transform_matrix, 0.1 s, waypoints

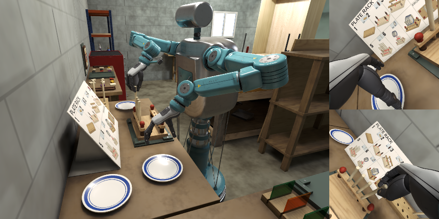R 442 64 227, 0 0 -100, 98 21 0, 3, tips 15 38 124, 24 56 125, 6 56 125. L 401 369 106, 0 0 -100, -100 0 0, 96, tips 15 12 123, 21 -106 124, 4 -106 125. Base. Camera 605 1008 516, -30 -87 -39, -95 32 1
right matrix: -0.209 0.978 -0.002 0.442 0.978 0.209 -0.004 0.064 -0.004 -0.003 -1.000 0.227; gripper: 0.003; thumb: 0.015 0.038 0.124; index: 0.024 0.056 0.125; middle: 0.006 0.056 0.125
left matrix: 0.002 -1.000 -0.004 0.401 -1.000 -0.002 0.000 0.369 0.000 0.004 -1.000 0.106; gripper: 0.096; thumb: 0.015 0.012 0.123; index: 0.021 -0.106 0.124; middle: 0.004 -0.106 0.125
base: 0.000 0.000 0.000

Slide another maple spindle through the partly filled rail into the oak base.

right matrix: -0.209 0.978 -0.003 0.442 0.978 0.209 -0.004 0.064 -0.003 -0.004 -1.000 0.219; gripper: 0.000; thumb: 0.016 0.046 0.121; index: 0.023 0.050 0.123; middle: 0.006 0.052 0.123
left matrix: 0.001 -1.000 0.000 0.401 -1.000 -0.001 0.000 0.369 0.000 0.000 -1.000 0.106
